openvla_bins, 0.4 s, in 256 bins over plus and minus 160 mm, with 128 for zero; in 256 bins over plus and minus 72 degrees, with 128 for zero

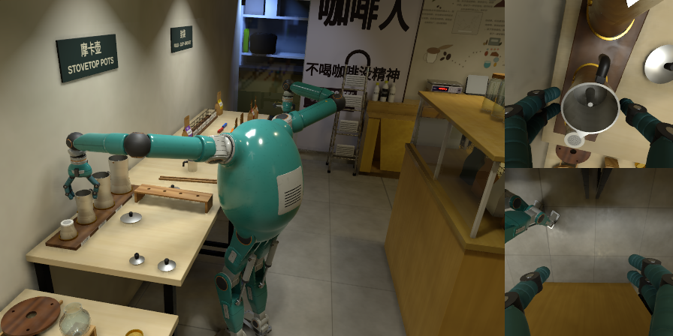R 193 -243 2206, -4 92 39, 11 -38 92, 100, tips 0 -60 145, 12 58 146, -12 58 147. L -696 112 1564, -6 92 39, 100 4 8, 74, tips 0 47 145, 12 -44 147, -12 -44 147. Base. Camera 1734, 5 -92 -39

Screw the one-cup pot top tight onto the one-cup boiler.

128 128 128 128 128 128 204 128 128 128 128 128 128 128 128 128 129 113 121 128 128 128 151 128 126 128 128 128 128 128 128 128 128 128 128
